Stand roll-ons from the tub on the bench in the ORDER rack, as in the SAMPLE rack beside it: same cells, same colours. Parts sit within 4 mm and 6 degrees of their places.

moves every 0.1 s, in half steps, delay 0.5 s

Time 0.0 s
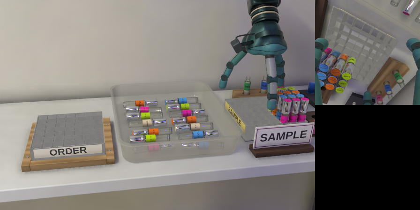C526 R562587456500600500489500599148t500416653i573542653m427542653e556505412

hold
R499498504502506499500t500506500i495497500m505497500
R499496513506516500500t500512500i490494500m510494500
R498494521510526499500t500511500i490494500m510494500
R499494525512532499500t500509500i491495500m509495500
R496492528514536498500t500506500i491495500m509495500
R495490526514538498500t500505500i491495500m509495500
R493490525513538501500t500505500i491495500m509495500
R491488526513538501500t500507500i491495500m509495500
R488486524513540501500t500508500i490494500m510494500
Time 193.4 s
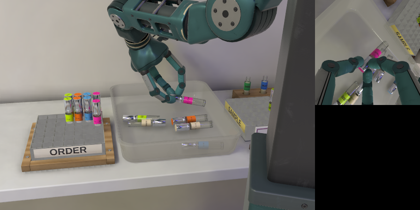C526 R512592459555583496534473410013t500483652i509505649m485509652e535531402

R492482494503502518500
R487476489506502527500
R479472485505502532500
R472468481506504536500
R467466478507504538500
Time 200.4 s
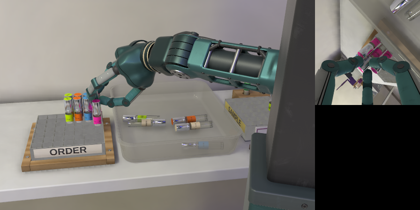C526 R471584436427566520510540409017t500482652i511506650m483510653e569542372

hold
hold
R506494500
R512486499
R518478499499502496500
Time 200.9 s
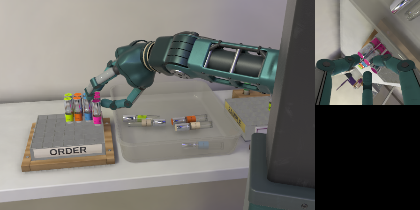C526 R471584436428566520510540409031t500476652i519511652m479512653e569542372

R521474502497504490500
R522484512492506479500
R523496523488508472500t500497500i503502501m498501500
R525506530487510468500t500492500i508504501m493504500
R529514535486510466500t500487500i512507500m489507499
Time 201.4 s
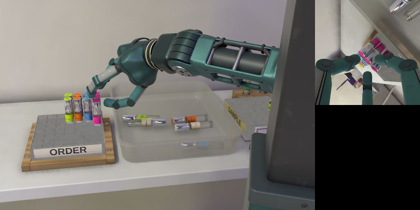C526 R473581436428566521510540409032t500476652i521512652m479512653e571542371

R532518539486510465500t500484500i514508500m486508500
R534522540486510465500t500483500i516509500m484509500
R534524540486510466500t500483500i516509500m484509500
R534526540486510466500t500482500i516509500m484509500
R532528541486510466500t500485500i513508500m487508500
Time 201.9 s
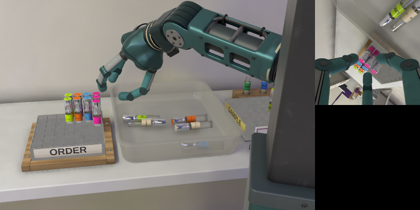C526 R480581442447583518512528405047t500468653i527516653m473516653e566542374

R529530537486510466500
R526528532487510468500
R519524524487510470500
R513520515491508476500
R505516509493506481500
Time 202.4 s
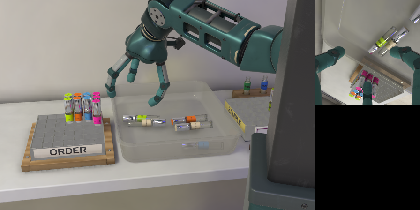C526 R490588451475596510509512401101t500440653i551529653m449529653e555541384

R503510503497502488500
hold
R502500499500500500500
hold
hold
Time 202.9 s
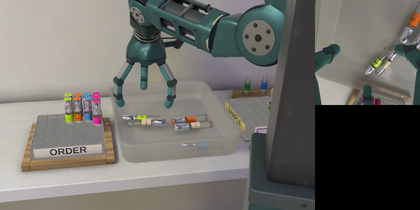C526 R495594457497600501504502400109t500437653i554531653m446531653e546538393

hold
R496516501500506500500
R494530502500510500500
R496536501500510500500
R498532501
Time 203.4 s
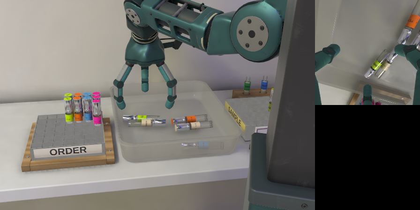C526 R495594457500600500503500400109t500437653i554531653m446531653e544537394

R500526500
R502524499t500505500i499499500m502499500
R501524498i497498499m503498500
hold
R501520498t500501500i499500500m504498501
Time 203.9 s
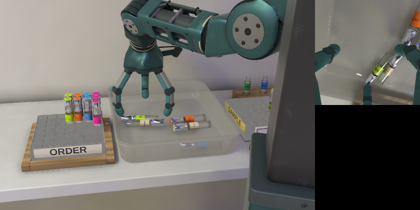C526 R494600457500600500498500400109t500437653i554531653m446531653e543536395

Rt500504500i495497501m508495502
Rt500505500i494496501m510494502
Rt500505500i494496500m510494501
R506508498t500498500i502501500m498501501
R509492502t500496500i504502500
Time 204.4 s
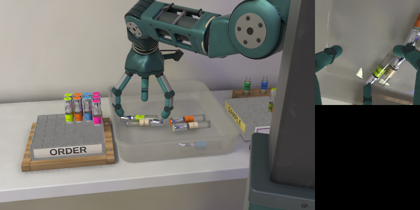C526 R494601458496600500498500400103t500441653i551530652m447530651e543536396

R522490504
R534494509
R548498513
R557500519
R559500517
